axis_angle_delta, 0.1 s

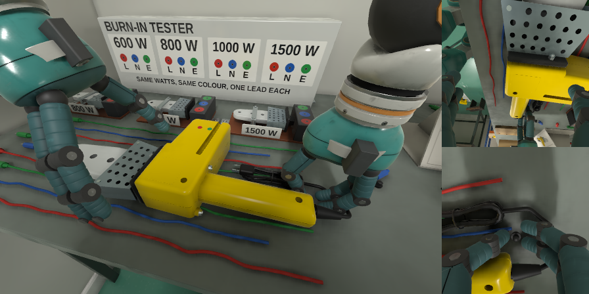R 374 -83 19, 1 1 -100, -11 -99 -1, 13, tips 0 -16 146, 12 14 147, -12 14 146. L 318 162 103, 0 -42 -91, 100 4 -1, 126, tips 0 75 145, 12 -74 147, -12 -74 147. Base. Head 14 40. Camera 191 20 249, 75 18 -64, 23 -97 0

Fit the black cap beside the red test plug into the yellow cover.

right position: 0.0 -0.1 -0.3; gripper: 1.5; thumb: 0.0 -0.1 0.0; index: 0.0 0.1 0.0; middle: 0.0 0.2 0.0
left position: 0.0 0.0 0.0; thumb: 0.0 -0.1 0.1; index: 0.0 0.0 0.0; middle: 0.0 0.0 0.0
base: 0.0 0.0 0.0
